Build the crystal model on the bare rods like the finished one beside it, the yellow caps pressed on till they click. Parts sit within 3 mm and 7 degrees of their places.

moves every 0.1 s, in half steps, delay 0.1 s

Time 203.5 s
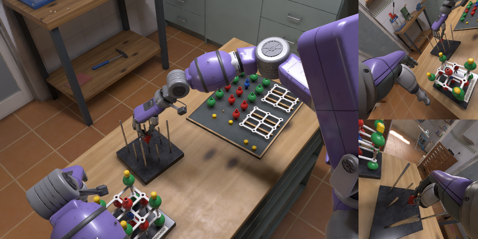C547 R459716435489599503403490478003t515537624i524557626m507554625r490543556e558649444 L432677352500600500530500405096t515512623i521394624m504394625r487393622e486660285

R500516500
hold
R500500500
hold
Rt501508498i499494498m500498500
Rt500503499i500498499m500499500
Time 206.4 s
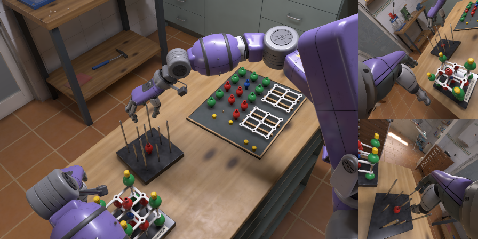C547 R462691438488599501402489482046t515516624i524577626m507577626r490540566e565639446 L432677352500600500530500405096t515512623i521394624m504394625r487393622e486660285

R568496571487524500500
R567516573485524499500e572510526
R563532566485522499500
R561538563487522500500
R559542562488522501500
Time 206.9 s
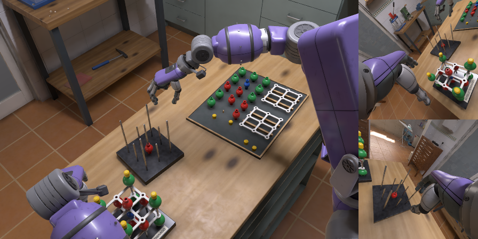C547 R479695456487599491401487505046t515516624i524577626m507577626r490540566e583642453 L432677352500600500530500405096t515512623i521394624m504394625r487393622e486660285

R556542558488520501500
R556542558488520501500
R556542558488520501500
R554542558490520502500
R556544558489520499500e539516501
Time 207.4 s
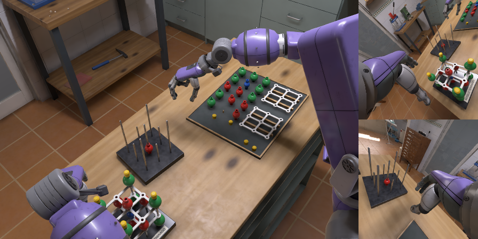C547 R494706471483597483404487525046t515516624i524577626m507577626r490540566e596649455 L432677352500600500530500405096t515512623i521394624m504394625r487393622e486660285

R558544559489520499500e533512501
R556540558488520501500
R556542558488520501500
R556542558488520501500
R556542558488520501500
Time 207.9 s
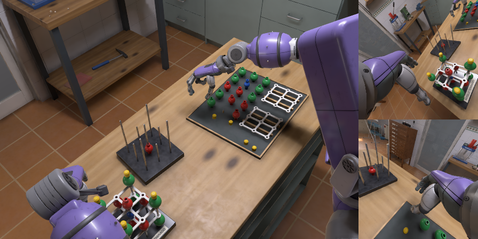C547 R509717486479595476410491543046t515516624i524577626m507577626r490540566e604654455 L432677352500600500530500405096t515512623i521394624m504394625r487393622e486660285

R553540555491518500500
R542532542493514501500
R528522529496510500500
R514512516498506499500
R505504504498502499500
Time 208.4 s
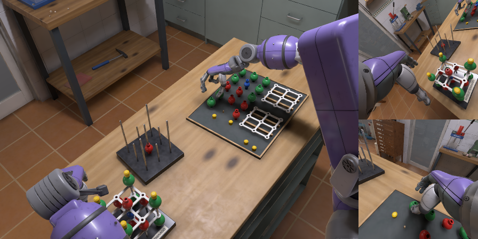C547 R519724496475593473416493554046t515516624i524577626m507577626r490540566e606656454 L432677352500600500530500405096t515512623i521394624m504394625r487393622e486660285

hold
hold
R498514499
R499528497
R499542497499502502500
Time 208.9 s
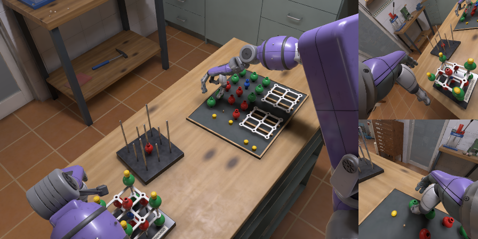C547 R519727496476593473416494554046t515516624i524577626m507577626r490540566e605657454 L432677352500600500530500405096t515512623i521394624m504394625r487393622e486660285

R500550500
R500546500
R500534500
R500516500
R500504500
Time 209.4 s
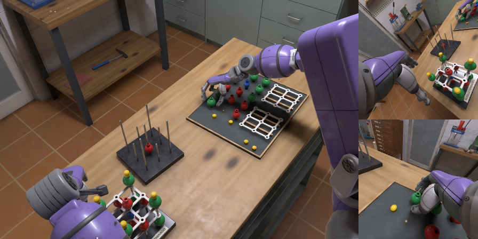C547 R519737495475593473417493555046t515516624i524577626m507577626r490540566e602661454 L432677352500600500530500405096t515512623i521394624m504394625r487393622e486660285

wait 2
Rt500506500i500494500m500495500
hold
Rt500506500i500494500m500495500
Rt500505500i500494500m500494500
Rt500504500i500494500m500494500
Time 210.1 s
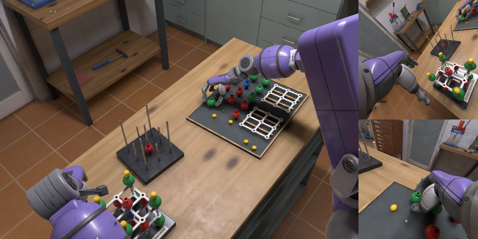C547 R519737495475593473417493555034t515522624i524571626m507572626r490540566e602661454 L432677352500600500530500405096t515512623i521394624m504394625r487393622e486660285

Rt500504500i500494500m500494500
Rt500499500i500499500m500494500
Rt501505499i499497499m500498499r500500499
Rt501511497i499496498m499498498r500500497
Rt501513497i499495498m499498498
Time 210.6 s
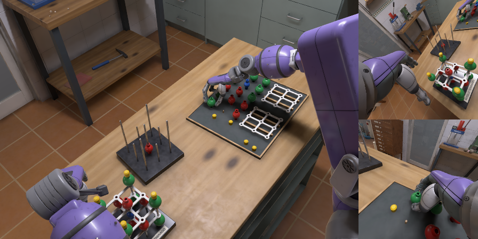C547 R519737495475593473417493555029t515522625i524566626m507566626r490540566e602661454 L432677352500600500530500405096t515512623i521394624m504394625r487393622e486660285

R500492500t501509498i499496499r500500497
R500478500i499494499r500500497
R498454499m500496499
R495428497t500508499r500500497
R482416487500498500500
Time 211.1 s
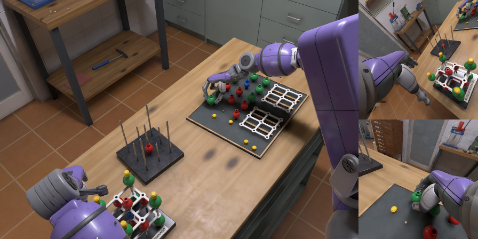C547 R518730495475593473417493555027t515524624i524567626m506567625r490541561e605658454 L432677352500600500530500405096t515512623i521394624m504394625r487393622e486660285

R463420471t500509498r500501497
R443432457500496500500t501511498r500501497
R431442449500496500500t501512497
R425448444500496500500i499494498m500496498r500501498
R427452444500496500500i499493498
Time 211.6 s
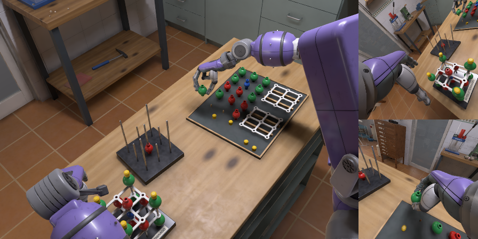C547 R506711486475593472415493552027t514524624i524567626m506567625r490542557e602653455 L432677352500600500530500405096t515512623i521394624m504394625r487393622e486660285

R425452444500496500500m500495498r500501499
R427452444500496500500e449476500
R427452444500496500500e446474496
R425450444500494500500e444472493
R426454446
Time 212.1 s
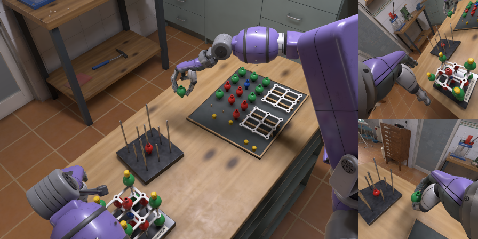C547 R486698471477593472413493549027t514524624i524567625m506567625r490543556e589647454 L432677352500600500530500405096t515512623i521394624m504394625r487393622e486660285

R425456444500496500500
R425458444500496500500
R425466444500496500500
R427478444500496500500
R425486444500496500500e428484469
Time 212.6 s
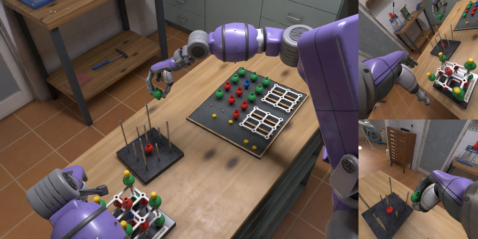C547 R466688456478593470411494546027t514524624i524567625m506567625r490543556e571642449 L432677352500600500530500405096t515512623i521394624m504394625r487393622e486660285

R428494447502496501500e432488467
R430496448501496503500e433496465
R433502450499496502500e436502462
R433502450500496500500
R441504456
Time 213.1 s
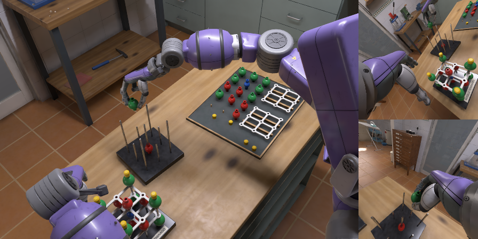C547 R447687442479593469409494542027t514524624i524567625m506567625r490543556e552641439 L432677352500600500530500405096t515512623i521394624m504394625r487393622e486660285

R455500465502498501500
R474500481
R490500493
R498498499499500502500
R500500500
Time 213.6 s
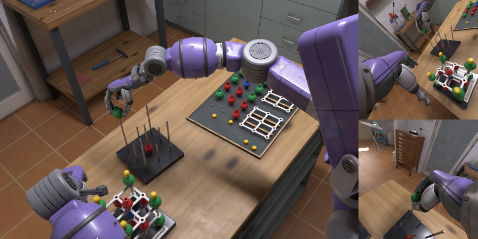C547 R439687436480593470409493541027t514524624i524567625m506567625r490543556e546642434 L432677352500600500530500405096t515512623i521394624m504394625r487393622e486660285

hold
R499502502
R501504503497500501500
R502508501496500503500
R502508501496500505500
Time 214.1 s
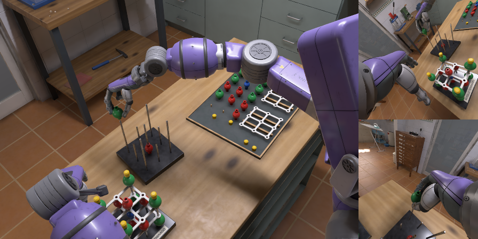C547 R439688436479592468409493541027t514524624i524567625m506567625r490543556e546643435 L432677352500600500530500405096t515512623i521394624m504394625r487393622e486660285

R502512501496500503500
R500516500
R500522500
R500526500
R500540500
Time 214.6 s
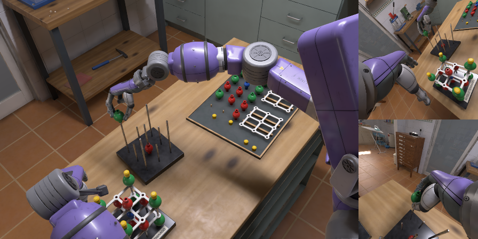C547 R439693436478592467409493541027t514524624i524567625m506567625r490543556e547646436 L432677352500600500530500405096t515512623i521394624m504394625r487393622e486660285

R500556500
R500570500
R500574500e494532495
R500576500e493534492
R500570500e493536492
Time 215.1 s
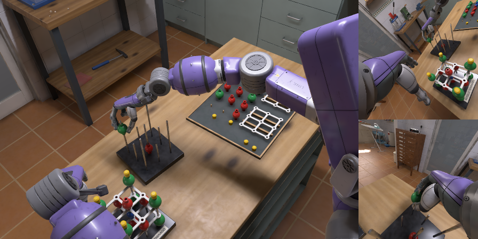C547 R439710436478592467409492541027t514524624i524567625m506567625r490543556e545655435 L432677352500600500530500405096t515512623i521394624m504394625r487393622e486660285

R501560498
R500542500
R500526500
Rt500511497m500496499
hold
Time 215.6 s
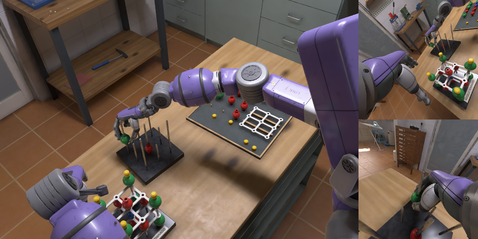C547 R439721436478592467409492541027t514525624i524567625m506567625r490543556e544661433 L432677352500600500530500405096t515512623i521394624m504394625r487393622e486660285

hold
Rt501506499i500496499m500498499
Rt501500500i499500500m500499500
Rt501499500i500501500m500501500
Rt500499500i500502500m500502500
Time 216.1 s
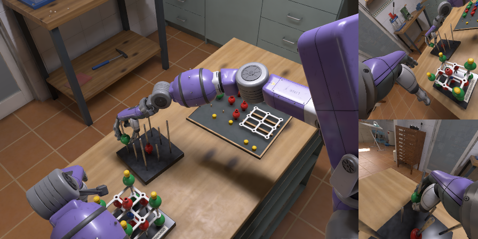C547 R439721436478592467409492541029t514523624i523568626m506568625r490543556e544661433 L432677352500600500530500405096t515512623i521394624m504394625r487393622e486660285

Rt500498500i500502500m500502500
Rt500497500i500503500m500503500
Rt501494500i500507500m500506500r500499504
Rt501496500m500506500r500498506
Rr500498508
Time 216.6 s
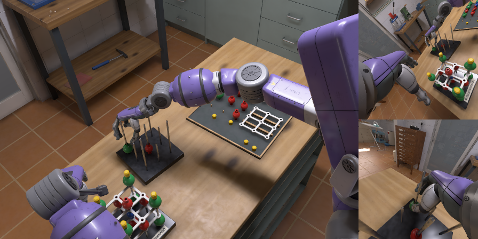C547 R439721436478592467409492541041t514518624i524575626m506574625r490541559e544661433 L432677352500600500530500405096t515512623i521394624m504394625r487393622e486660285

hold
Rr500500504
hold
hold
R500484500t500499501i500502500m500502500
R500464500
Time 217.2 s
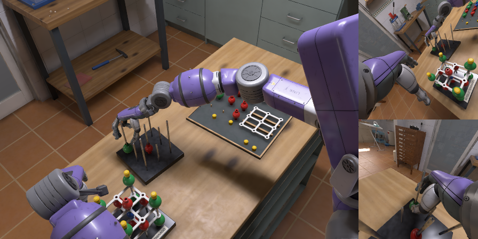C547 R439720436478592467409493541043t515517624i524576626m506576625r490541565e544660433 L432677352500600500530500405096t515512623i521394624m504394625r487393622e486660285

R500436500i500501500
R500416500
R502402501e509444509
R508400506500502500500e513440511
R530418526500510500500
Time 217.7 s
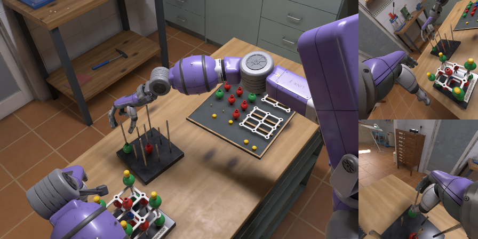C547 R440700436477592467409492541046t515516625i524577626m506578625r490541565e547648436 L432677352500600500530500405096t515512623i521394624m504394625r487393622e486660285

R554446544498518499500
R572476557499522497500
R579496561501526498500
R578512560500526500500e574480536
R574520558500524500500
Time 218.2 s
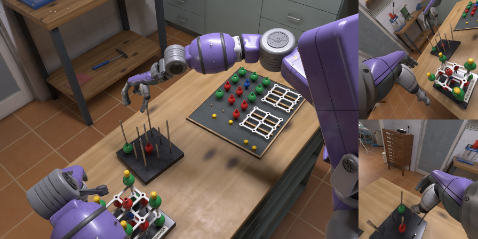C547 R456691449472592472418493557046t515516625i524577626m506578625r490541565e566639447 L432677352500600500530500405096t515512623i521394624m504394625r487393622e486660285

R569524554499522497500
R568528553499522497500
R568530553501522498500
R565532549501522498500
R564532551500522500500
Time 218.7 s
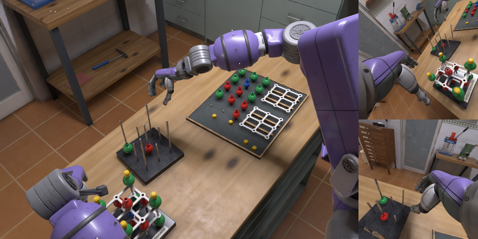C547 R474698464468592478432493573046t515516625i524577626m506578625r490541565e582642452 L432677352500600500530500405096t515512623i521394624m504394625r487393622e486660285

R564532551500522500500
R568532553499522497500
R565530549499520497500
R564532551501520498500
R564532551501522498500
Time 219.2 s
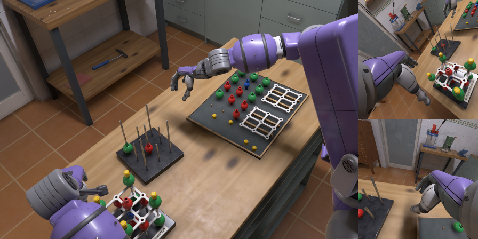C547 R491706477465592485448494585046t515516625i524577626m506578625r490541565e596647455 L432677352500600500530500405096t515512623i521394624m504394625r487393622e486660285

R564530551500522500500
R566530552500522500500
R566532552501522498500
R563530549501522498500
R564532551501522498500
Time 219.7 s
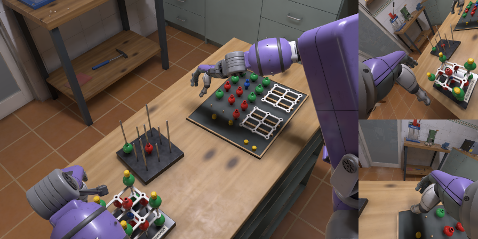C547 R509715491463593493466494594046t515516625i524577626m506578625r490541565e607652454 L432677352500600500530500405096t515512623i521394624m504394625r487393622e486660285

R564530551500522500500
R563530549500520500500
R560528547501520498500
R548524539501516498500
R532516526500512500500
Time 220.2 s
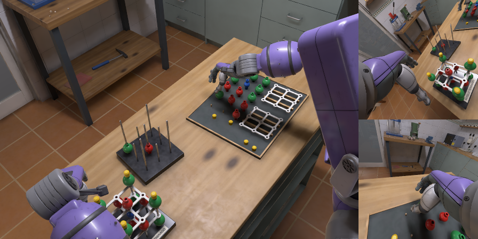C547 R525722504463593500484494599046t515516625i524577626m506578625r490541565e613655453 L432677352500600500530500405096t515512623i521394624m504394625r487393622e486660285

R518508513
hold
hold
R498500499
R498502499
R499514497
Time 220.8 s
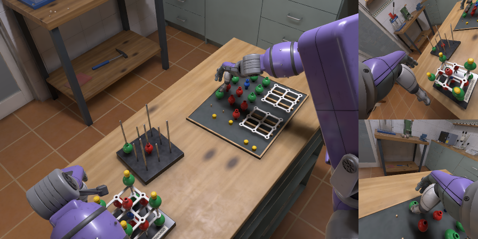C547 R528724507463593501488494599046t515516625i524577626m506578625r490541565e614655453 L432677352500600500530500405096t515512623i521394624m504394625r487393622e486660285

R502528496501500498500
R502544496
R501550498
R500546500
R500534500
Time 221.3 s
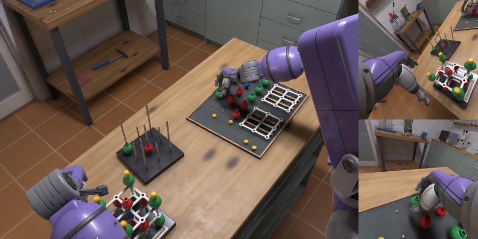C547 R528734506463593502488493599046t515516625i524577626m506578625r490541565e610656454 L432677352500600500530500405096t515512623i521394624m504394625r487393622e486660285

R500516500
hold
hold
Rt500506500i500495500m500495500
hold
Rt500506500i500495500m500495500
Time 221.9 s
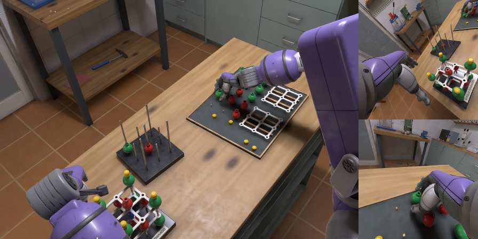C547 R528737506463593502488493599041t515519625i524575626m506575625r490541565e609657454 L432677352500600500530500405096t515512623i521394624m504394625r487393622e486660285

Rt500505500i500495500m500495500
Rt500505500i500495500m500495500
R500502500t500506500i500494500m500495500
Rt500501499i500494500m501500500
Rt500505498i500498499m500499499
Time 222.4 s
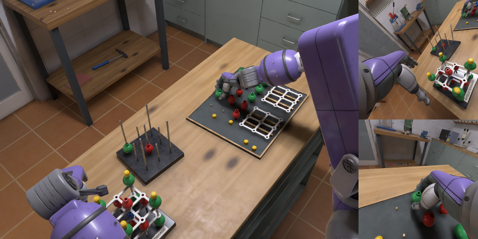C547 R528737506463593502488493599029t515524625i524568626m506569626r490541565e609657454 L432677352500600500530500405096t515512623i521394624m504394625r487393622e486660285

Rt501510498i499497499m500497499r500500499
Rt502513497i499496498m500494498r500500497
R500490500t501510498i499496499m500495499
R500474500r500500497
R498448499r500500497
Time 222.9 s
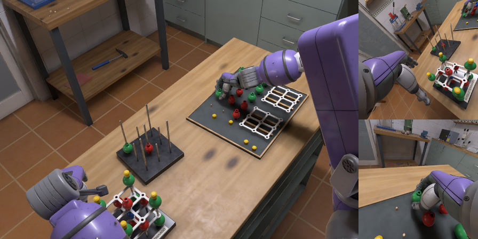C547 R528735506464593502488493599028t515526624i524568625m506569625r490541563e610656454 L432677352500600500530500405096t515512623i521394624m504394625r487393622e486660285

R494422495i499495499
R481416475500496500500m500495498r500501497
R462426450500490500500t501510498
R446440432500486500500t501511498i499494499m500494498r500501497
R439454424500486500500t501512497
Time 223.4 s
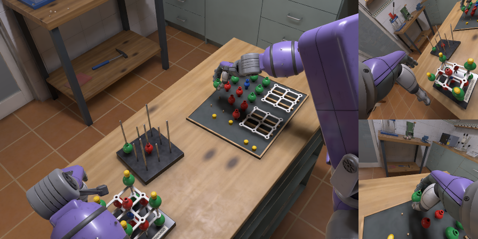C547 R523717499463593500483493598028t515526624i524568625m506569625r490542558e614654453 L432677352500600500530500405096t515512623i521394624m504394625r487393622e486660285

R435460419500484500500r500501498
R434462417500484500500
R437462418497484501500r500501499
R437462418497484501500e457478506
R434460417500484500500
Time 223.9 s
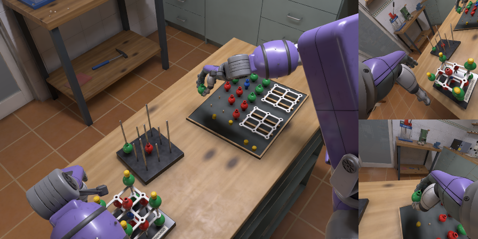C547 R506706478463593495470494595028t515526624i524568626m506569625r490543556e605651454 L432677352500600500530500405096t515512623i521394624m504394625r487393622e486660285

R436460418500484500500
R437464420498484499500
R437462420500484500500
R436462418500484500500e435474493
R437464418500484500500e436470489
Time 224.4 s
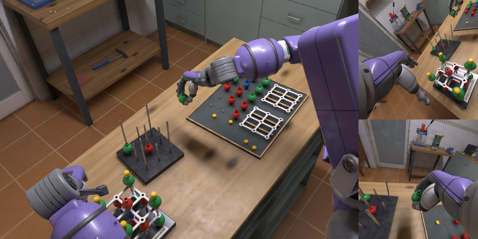C547 R489696456465593490456493590028t515526624i524568626m506569625r490543556e589645454 L432677352500600500530500405096t515512623i521394624m504394625r487393622e486660285

R436462418499484502500
R436466418499486502500
R433470414500484500500
R433478414500484500500e425476470
R434486417500484500500e427482467
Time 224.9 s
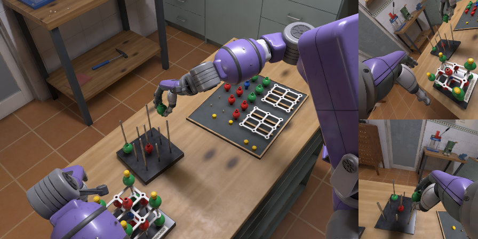C547 R471687433467593484444494582028t515526624i524568626m506569625r490543556e570639448 L432677352500600500530500405096t515512623i521394624m504394625r487393622e486660285

R435492419499484502500e427486462
R446502432499486502500
R466508455500492500500
R483508476500496500500
hold
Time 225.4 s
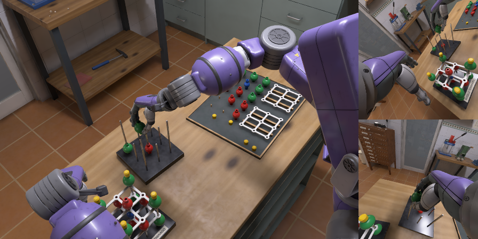C547 R458687416469593481435494576028t515526624i524568626m506569625r490543556e556638441 L432677352500600500530500405096t515512623i521394624m504394625r487393622e486660285

hold
hold
R500502500
hold
R501502498500498500500
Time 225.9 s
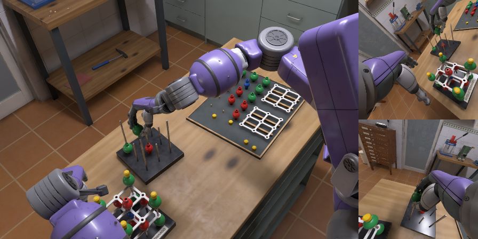C547 R458687415468593481435494576028t515526624i524568626m506569625r490543556e556638441 L432677352500600500530500405096t515512623i521394624m504394625r487393622e486660285

R501502498501496503500
R502506496503494504500
R502508496503492504500
R502508496503492504500
R501506498501494503500
